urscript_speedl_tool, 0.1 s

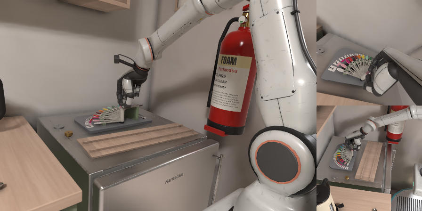R -129 238 871, -6 100 -3, -46 0 89, 5, tips 25 47 155, 26 82 157, 9 64 89, -15 60 80, -31 60 72. Base. Camera 321, 3 24 97, 99 -11 0

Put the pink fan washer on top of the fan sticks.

speedl(in_tool([0.000, 0.000, 0.000, 0.00, 0.00, 0.00]), a=5)
rq_move(255)
set_thumb([-0.004, -0.021, 0.011])
set_index([-0.006, 0.019, 0.011])
set_middle([0.000, 0.000, 0.000])
set_ring([0.000, 0.000, 0.000])
set_little([0.000, 0.000, 0.000])
set_base([0.000, 0.000, 0.00])
